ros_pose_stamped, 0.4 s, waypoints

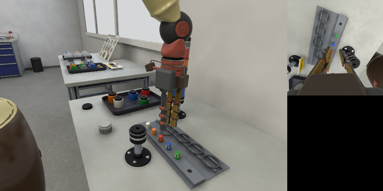R 489 -324 125, 0 2 -100, -100 2 0, 30. Camera 93 -549 405, 71 58 -39, 63 -77 1
pose: {position: {x: 0.4887, y: -0.3240, z: 0.1255}, orientation: {x: -0.701, y: 0.713, z: 0.007, w: 0.004}}
gripper: {position: 0.0300}

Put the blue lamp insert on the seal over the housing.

pose: {position: {x: 0.4967, y: -0.3337, z: 0.0651}, orientation: {x: -0.692, y: 0.722, z: 0.006, w: 0.000}}
